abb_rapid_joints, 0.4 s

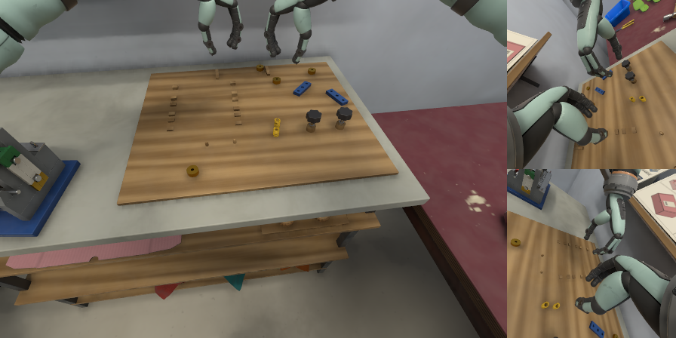R joints 112 48 -63 70 123 -84 20, 656 -57 204, 0 1 -100, 61 80 0, 32, tips 13 17 104, 18 61 106, 4 61 105. L joints 113 43 -63 58 124 -85 14, 687 58 204, 0 -1 -100, -61 79 0, 31, tips 13 -17 104, 18 -61 105, 3 -61 105. Torso joints 125. Base. Head 0 34. Camera 234 0 401, 62 0 -78, 0 -100 0
T_ROB_R: MoveAbsJ [111.8,48.4,-62.9,70.2,123.3,-83.7,20.0], vmax, fine, tool0;
T_ROB_R: g_MoveTo 31.6;
T_ROB_R: Set_thumb [12.9,17.0,104.3];
T_ROB_R: Set_index [17.6,61.4,105.8];
T_ROB_R: Set_middle [3.5,61.1,105.3];
T_ROB_L: MoveAbsJ [113.1,43.0,-62.9,57.7,124.2,-85.0,13.6], vmax, fine, tool0;
T_ROB_L: g_MoveTo 31.2;
T_ROB_L: Set_thumb [12.5,-17.4,104.3];
T_ROB_L: Set_index [18.1,-61.4,105.4];
T_ROB_L: Set_middle [3.5,-61.0,105.3];
Set_torso [125.2];
Set_base [0.0,0.0,0.0];
Set_head [0.0,34.4];

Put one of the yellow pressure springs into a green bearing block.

T_ROB_R: MoveAbsJ [110.2,48.7,-63.0,71.9,121.7,-82.1,20.0], vmax, fine, tool0;
T_ROB_R: Set_thumb [12.8,17.2,104.2];
T_ROB_R: Set_index [17.6,61.9,105.8];
T_ROB_R: Set_middle [3.6,61.6,105.2];
T_ROB_L: MoveAbsJ [113.1,43.0,-62.9,57.6,124.3,-85.0,13.5], vmax, fine, tool0;
T_ROB_L: g_MoveTo 31.0;
T_ROB_L: Set_thumb [12.2,-17.2,104.3];
T_ROB_L: Set_index [18.0,-61.6,105.4];
Set_base [0.0,-0.1,0.0];
